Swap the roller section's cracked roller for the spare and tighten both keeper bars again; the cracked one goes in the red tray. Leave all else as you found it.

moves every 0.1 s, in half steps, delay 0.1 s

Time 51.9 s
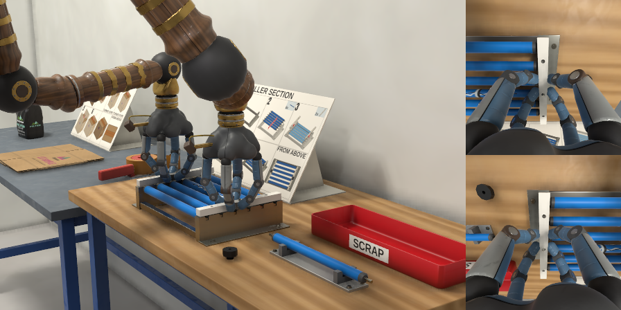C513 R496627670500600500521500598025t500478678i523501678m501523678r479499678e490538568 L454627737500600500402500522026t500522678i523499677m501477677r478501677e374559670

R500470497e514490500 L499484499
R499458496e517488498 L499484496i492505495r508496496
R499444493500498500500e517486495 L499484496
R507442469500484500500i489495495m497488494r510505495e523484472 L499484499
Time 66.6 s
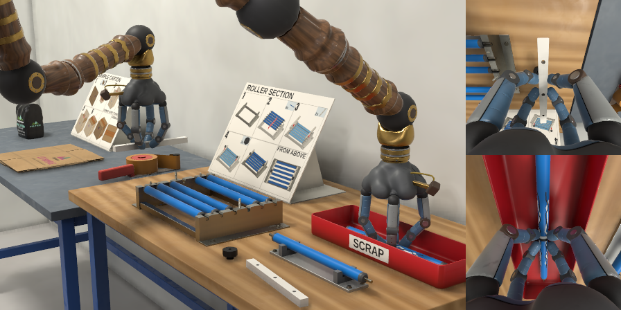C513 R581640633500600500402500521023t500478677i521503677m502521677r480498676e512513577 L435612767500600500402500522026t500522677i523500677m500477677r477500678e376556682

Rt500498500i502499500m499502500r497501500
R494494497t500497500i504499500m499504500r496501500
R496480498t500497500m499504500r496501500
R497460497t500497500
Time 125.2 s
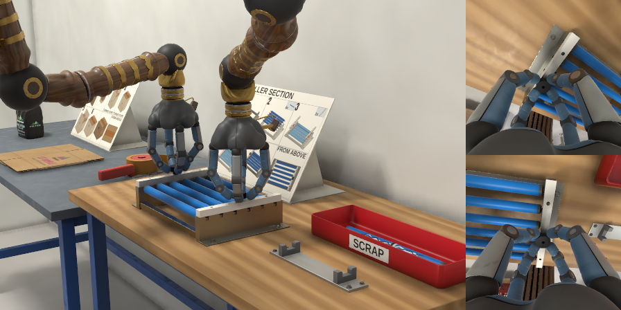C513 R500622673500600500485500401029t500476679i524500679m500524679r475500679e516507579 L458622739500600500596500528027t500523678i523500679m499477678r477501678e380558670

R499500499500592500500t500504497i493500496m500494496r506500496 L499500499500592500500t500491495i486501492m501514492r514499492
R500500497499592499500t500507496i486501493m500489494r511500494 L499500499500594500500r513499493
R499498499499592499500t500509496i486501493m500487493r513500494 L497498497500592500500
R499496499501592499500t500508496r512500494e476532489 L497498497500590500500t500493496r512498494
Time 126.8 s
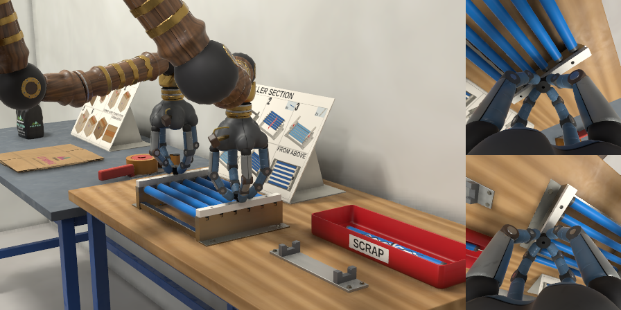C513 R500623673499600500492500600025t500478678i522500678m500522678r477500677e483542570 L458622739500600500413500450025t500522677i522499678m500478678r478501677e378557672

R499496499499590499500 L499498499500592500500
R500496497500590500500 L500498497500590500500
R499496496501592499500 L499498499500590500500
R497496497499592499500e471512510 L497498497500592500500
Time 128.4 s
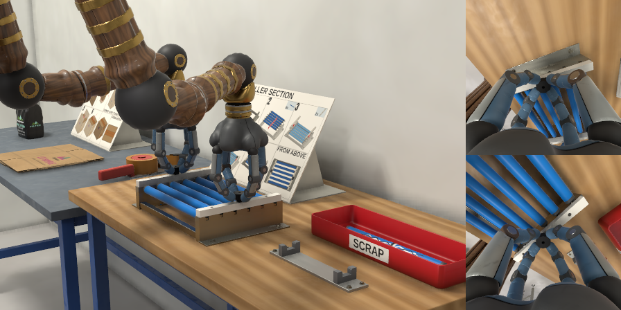C513 R500623673500600499540500408025t500477678i522499678m500522678r477500677e459552577 L458622739500600500566500576025t500522677i522500677m500478677r478500677e377557674

hold
R499496499500500500500 Lt500494497i491501495m502510495r508498496
Lt500495498i492501496m502508496r507498497
L500498497500500500500
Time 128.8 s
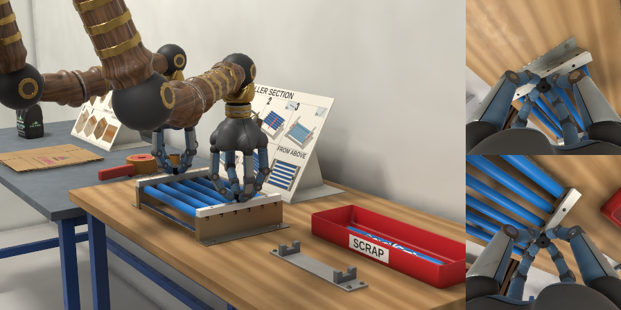C513 R500623673500600500534500406025t500477678i522499678m500522678r477499677e458552577 L458622739500600500570500572025t500522678i522500677m500478678r478500677e377558673

Rt500505498i491501496m500493497r507500497 Lt500497498i495501497m501506497r505498498
R497496497500498500500t500501499i498500499m500498499r502500499 Lt500499499i498500499m500502499r501500499
Rt500499500i501500500m500501500r499500500 L499498499500498500500t500501500i501500500m500499500r499500500
R497496497500498500500t500499500i501500500m500501500r499500500 Lt500501500i501500500m500499500r498500500
R499496499500486500500t500498500i501500500m500502500r498500500 L497498497500486500500t500502500i502500500m500498500r498500500
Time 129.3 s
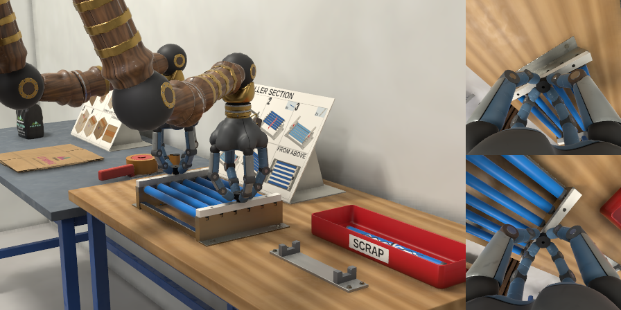C513 R500623673500600500535500407028t500476678i524500679m500523678r476499678e458552577 L458622739500600500569500572028t500524678i524500678m500476678r476500678e377557674

R499498499500450500500t500497500i502500500m500502500r497500500 L497498497500450500500t500503500i502500500m500498500r498500500
R499498499500418500500t500493500i508500499m500507500r493500500 L500498497500418500500t500508500i507500500m500492500r493500500
R500498497500408500500t500493500i509500499m500508500r492500500e526492492 L500498497500408500500t500509501i508500501m500492501r492500501
R500498497500406500500i507500500r494501501 L500498497500408500500t500506501m500493501r493500501
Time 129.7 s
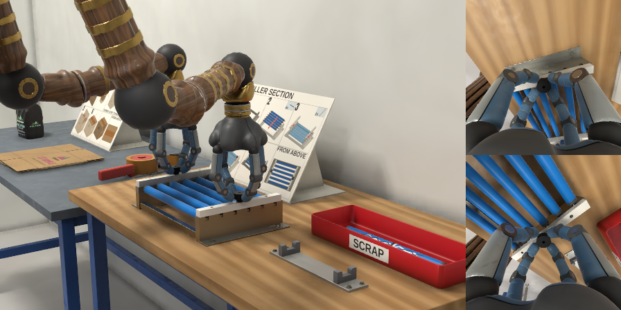C513 R500622673500600499572500431037t500471678i528500678m500527678r472499678e461551576 L458622739500600500531500595038t500530678i528500678m500472678r472500678e377557673

R502498496501406501500t500497501m500504501r496501501 L499498499500406500500i504500501
R497500497501406501500m500502501 L500498497500406500500
R500500497500408500500e533488494 L499498499500408500500m500499500
R499498499500408500500m500501500 L499498499500408500500m500499500
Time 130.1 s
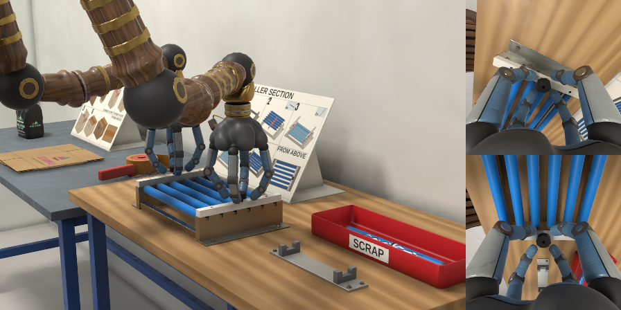C513 R500623673500600500599500488046t500467679i533500678m500533679r467500679e464551575 L458622739501600500469500595047t500534679i533500679m500467679r467500678e377558673

R500498497500408500500 L500498497499406501500
R500498497500406500500e537484495 L499498499499406501500
R500498497499406501500 L499498499500408500500
R499498496499408501500 L499498499500408500500
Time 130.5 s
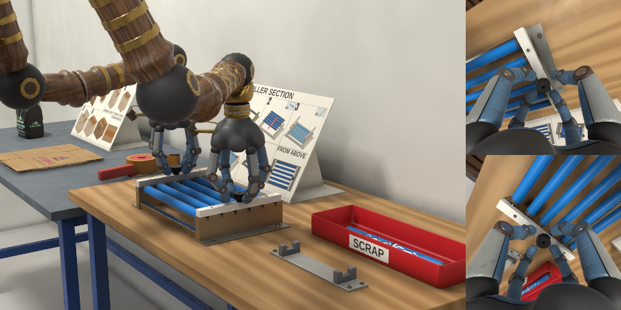C513 R500623673501600500582499557047t500466679i533500678m500534679r467500679e471548572 L458622739500600500413500550048t500534679i533500679m500466679r467500679e378557672

R499498499501408501500e543480496 L500498497500408500500
R500496497501408501500 L499498496500406500500
R500498497499408501500 L497498497500406500500
R499498499500408500500e548470501 L499498499500408500500
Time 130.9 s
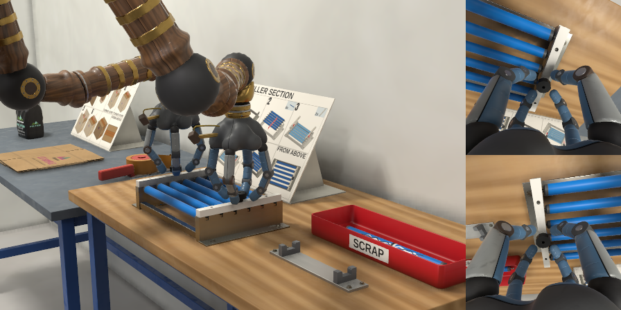C513 R500622673500600500524500597048t500466679i533500678m500534679r467500679e479544571 L458622739500600500402500480048t500534679i533500679m500466679r467500679e378558672

R499498499500406500500 L499498499500408500500
R500498497499406501500 L499498499500406500500
R500498497500408503500 L499498499500406500500
R499496499501408501500e545464504 L499498499500408500500
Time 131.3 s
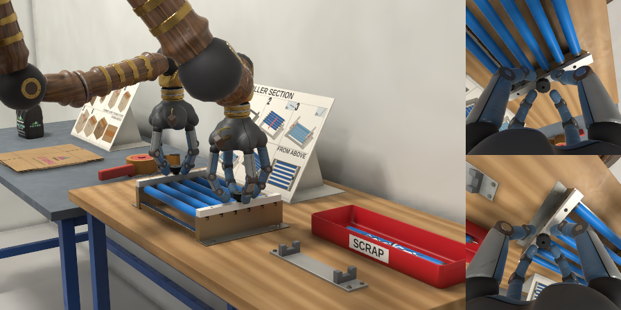C513 R500623673500600499445501584048t500466679i533500678m500534679r467500679e491536570 L458622739500600500448500415048t500534679i533500679m500466679r467500679e379558671

R499496499500408500500 L499498499500408500500
R499498499500408500500 L499498499500408500500
R499498499501408501500 L499498499500408500500
R500498497501406501500e542456513 L499498499501406499500
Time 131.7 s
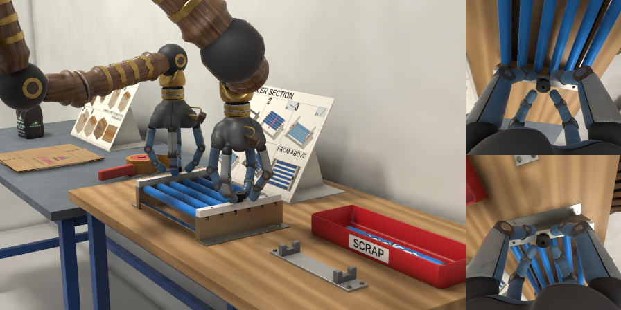C513 R500623673501600500407501536048t500466679i533500678m500534679r467500679e498530571 L458622739500600500508500400048t500534679i533500679m500466679r467500679e379557671

R500498497500406500500 L499498496501406499500
R500498497499408501500 L497498497500408500500
R499496499500408503500 L499498499500408500500
R499496499501408501500 L499498499500406500500
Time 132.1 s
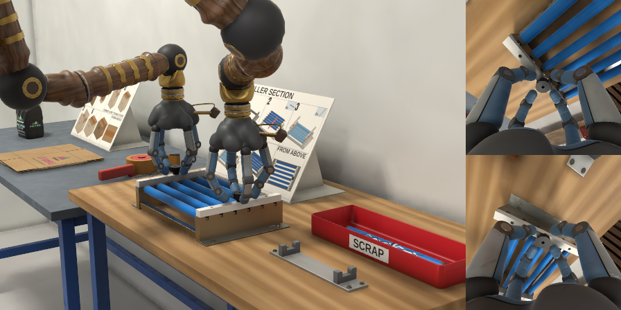C513 R500623673500600500407500464048t500466679i533500678m500534679r467500679e507521574 L458622739500600500572500430048t500534679i533500679m500466679r467500679e380557670

R499498499500408500500 L499498499500406500500
R499498499500406500500 L500498497500408500500
R499498499500428500500 L499498499501430499500
R497498497501468501500 L499498499501468499500
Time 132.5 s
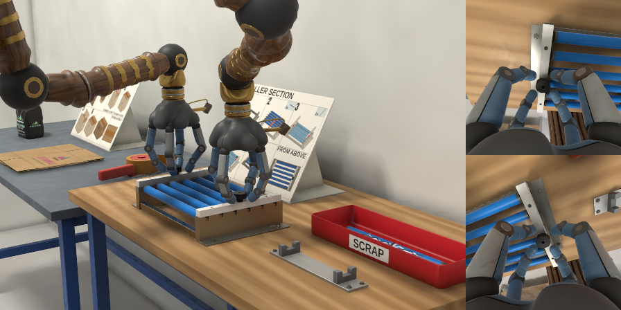C513 R500623673500600500460500408048t500466679i533500678m500534679r467500679e513511578 L458622739500600500600500503048t500534679i533500679m500466679r467500679e380557670

L497498497500492500500
hold
R499498499
Rt500506500i495500500m500494500r505500500 Lt500494500i495500500m500505500r505500500
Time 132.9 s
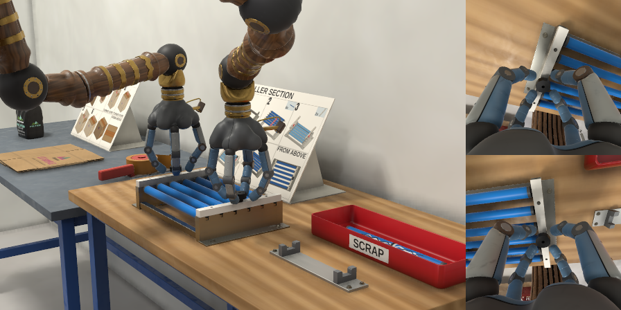C513 R500622673500600500467500406048t500466679i533500678m500534679r467500679e514511577 L458622739500600500599500511048t500534679i533500679m500466679r467500679e380557670

Rt500512500i490500500m500489500r511500500 L499500499500502500500t500488500i489500500m500511500r510500500
R499498499500502500500t500513500i489500500m500488500r512500500 Lt500488500i488500500m500512500r511500500
Rt500504498i495500498m500495498r505500498 L499498499500502500500t500497498i495500498m500504498r504500498
R499500499500502500500t500512493i482500491m500482490r517500491 Lt500488494i483500491m500517491r517500491
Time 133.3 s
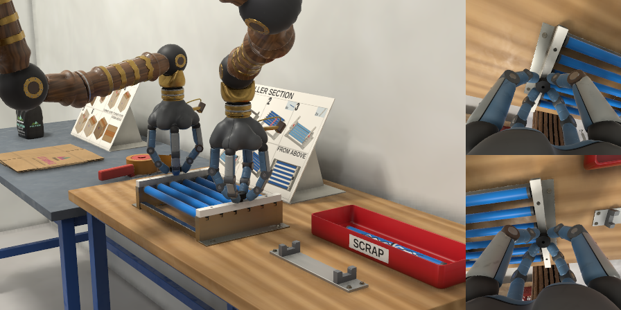C513 R500622673500600500466500406027t500477680i524500679m500524679r476500679e513511577 L458622739500600500600500509028t500524679i524500679m500476679r476500679e380557670

Rt500520487i473500483m500472482r527500482 L499498499500502500500t500479487i471500481m500529482r528500482
R499496499500522500500t500526484i465500477m500465476r535500476e498502504 L499496499500524500500t500472483i461500473m500537475r537500475
R497496497500560500500t500520488i473500483m500472483r528499483 L499496499501560499500t500476485i465500476m500533478r533500478
R497494497500584500500t500520488i473500483m500472482 L499496499501584499500t500477486i468501479m502531480r531499480
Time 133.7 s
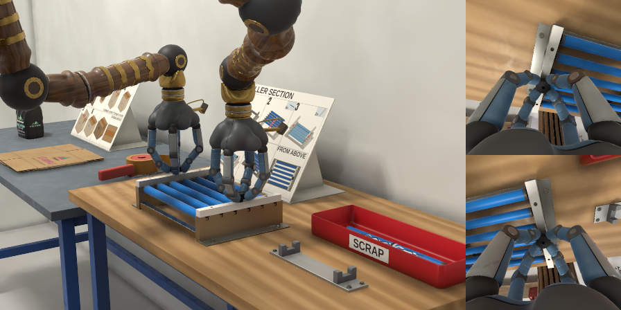C513 R500623673500600500453500412023t500479677i521500677m500522677r479501677e513512577 L458623740500600500600500495023t500521677i521499677m498479677r479501676e380557670

R497494497499592499500t500523486i469500480m500468479r531499479 L497494497500590500500t500475484i465503476m503535476r535498476
R499496499499592499500t500526483i465500475m500465475r535499475 L497494497500592500500t500474482i464503473m503536474r537498473
R499496499500592500500t500527482i464500474m500463473r537499473 L497496497500592500500i463503473r537498474
R497494497501592499500 L497494497500592500500
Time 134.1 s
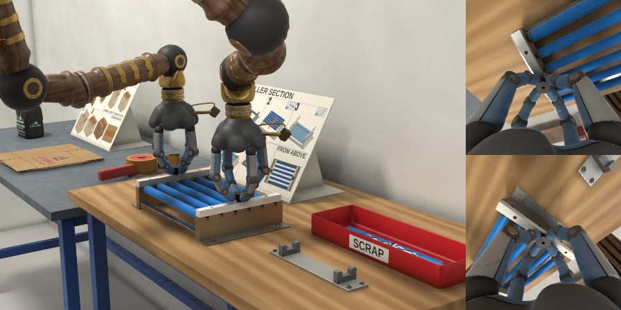C513 R500623673499600499407499463023t500479677i521500677m500521677r479501677e508520574 L458623739500600500573500432023t500521677i521499677m499479677r479501676e379558670

R497494497500592497500r536499474e470532495 L499494499500592500500
R497494497500590500500 L499494499500592500500
R499494499500590500500 L499494499501592499500
R499494499500592500500 L499494499501592499500
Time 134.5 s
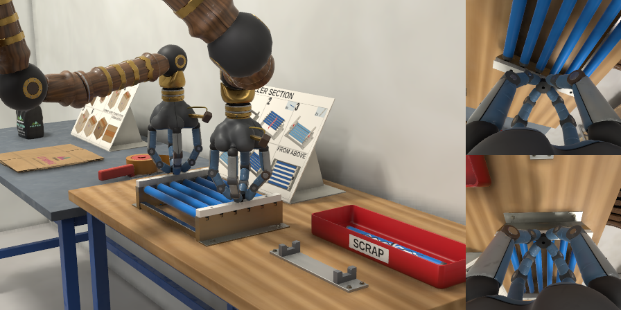C513 R500623673499600500405499533022t500479677i521499677m500521677r479501677e500528571 L458623739500600500510500401023t500521677i521499677m499479677r479501676e379558671

R497494497500592500500 L499494499500590500500
R497494497499592499500e465528503 L499494499500590500500
R499494499499592499500 L499494499500592500500
R499494499501592499500 L499494499500592500500t500474483i463504473m504536475
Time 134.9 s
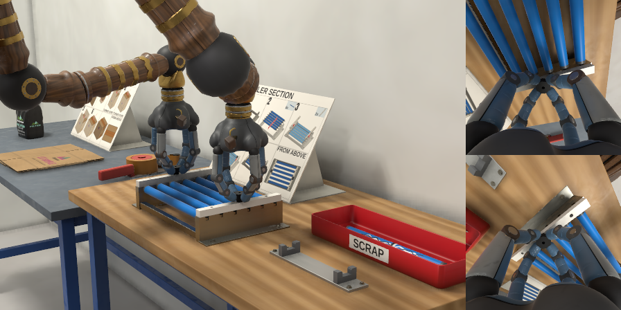C513 R500623673500600499458500591022t500479677i521499677m501521677r479501677e489538570 L458623739500600500436500423023t500521677i521499677m499479677r479501676e379558671

R497494497501590499500 L499494499500592500500
R497494497500584500500i463501474m498463474r536498474e467518509 L499494499500586500500
R499494499500574500500 L500494497500574500500
R499494499499566499500 L500494497501564499500
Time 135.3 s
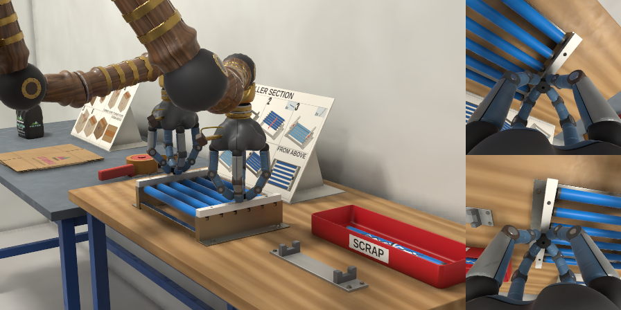C513 R500623673499600500521500598022t500479677i521499677m500521677r479501677e480544571 L458623739500600500403500478023t500521677i521499677m499479677r479501676e378557672

R497494497500562497500 L499494499501562499500
R497494497501562499500 L499494499500562500500
R499494499500562500500t500524485i467500477m499466477r533497477e484506509 L500494497500562500500t499479487i469505479m504530481r531497480
R499494499500562500500t500526483i463501474m498463474r536497474 L500494497500564500500t499482490i474506484m504525485r526497484
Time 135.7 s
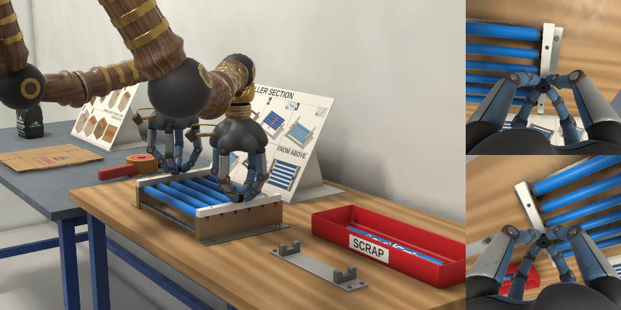C513 R500623673500600500560500580022t500479677i521499677m500521677r479501677e475546572 L458623739500600500402500519023t500521677i521499677m499479677r479501676e378558672

R499494499501562499500 L499494499500564500500t499479487i470506480m504529482r530497480
R497494497501564499500i463502473 L499494499501564499500t499476485i466506477m505532479r534496477
R499494499500564500500r536496474 L499494499501564499500t499473483i463506473m505536475r537496473
R499494499500564500500e493502510 L499494499500564500500t499473482
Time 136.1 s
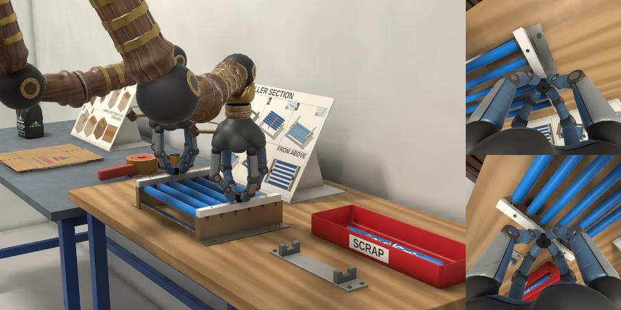C513 R500623673499600500593501538022t500479677i522497677m503521677r480502677e468549573 L458623739500600500426500568023t500521677i521498677m497479677r479502676e378558672

R499494499500564500500i463504473m494463474r535494475 L500494497500564500500t499474482i464507473m507535475
R499494499501554499500 L500494497500554500500t499474483i464509474m509535475r538493473
R497494500500538497500i462506472m492464474r534492475 L500494497500538500500
R497494500499526499500 L500494497501528499500t499474482i465512473m511535475r538491472
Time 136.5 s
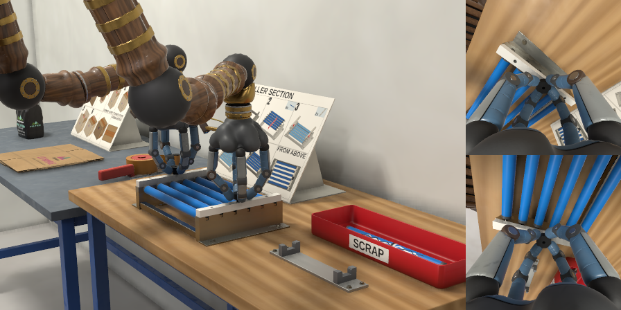C513 R500623673500600500600500502022t500479677i522496677m505521677r480504676e466550574 L458623739500600500455500589022t500521677i520496677m495479677r479504676e378558673

R500494500500522500500i462507472m490463474r534490475 L500494497501524499500
R500494500500524500500 L500494497500524500500t499474482i465513473m512535475r538490472
R500494500501524499500t501527483i462508472r534489475 L500494497500524500500t499474483i465514473m513535475r538489472
R500494500501524499500 L500494497500524500500t499474483i465515473
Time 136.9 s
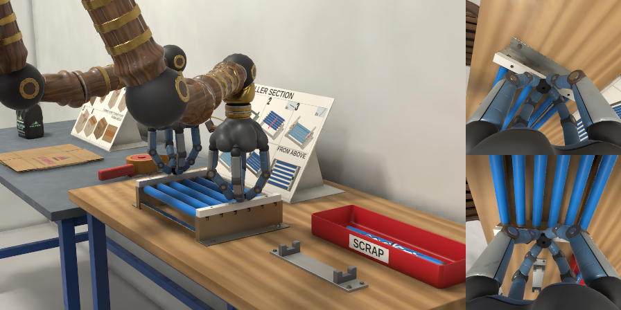C513 R500623673500600499599500486023t500479677i522496677m504521677r480503676e465550575 L458623740500600500470500596022t500521677i520496677m495479677r479504676e378558673

R499498499500498500500t501527483i462509472m489463474 L499498499500498500500t499474483m514535475r538488472
Lt499474483i464516473
Rt501527482i462509472m489463474r534488475 Lt498474483
Lt498474483r537488472
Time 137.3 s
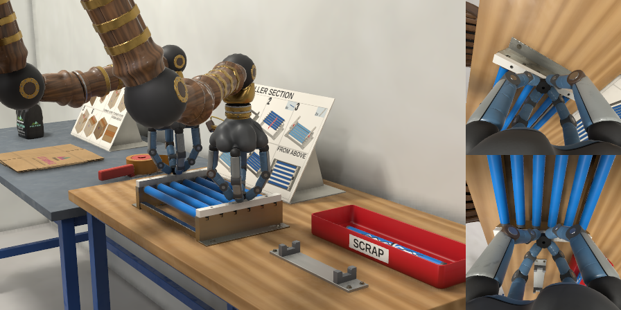C513 R500623673500600500599500486023t500479677i522497677m503521677r480502676e464551575 L458623740500600500470500595022t500521677i521497677m496479677r479503676e378557673

Lt498474483i464516472m513535475
Rt501522486i468505478m494468479r530493479 Lt499479486i468512477m509530480r533492477
Rt500509496i487503494m496488494r512496494 Lt500492495i488504493m504512494r513496493
R499498496500502500500t500499500i500500501m500501500r499500500 L499496499500502500500t500501500i501500500m500499500r500500501
Rt500499500i501500500 Lt500501500r499500500
R499498499t500498499i501501499m499501499r498500499 Lt500501500i501501500m501499500r499499500
Rt500498499i501501499m499501499r498499499 Lt500502499i501501499m501499499r498499499
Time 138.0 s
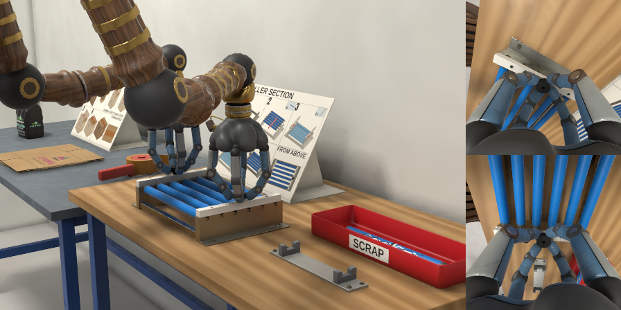C513 R500623673500600500599500486027t500476678i524497678m504523678r478503677e464551575 L458623740500600500470500595027t500523678i523496678m496476677r477504677e378557673

Rt500495500i505501500m499505500r495499500 L497496497t500505500i505502500m501495500r495499500
R499490496t500488501i513502501m497513501r487498501 L497490497t500513501i514503501m503487501r486498501
R499480496t500484501i518502501m497518502r482498502 L499482496t500517501i519503501m504481501r482498501
R499470499t500482501i519502501m498519501r481498502 L500470497t500518501i519502501m503481501r481498501
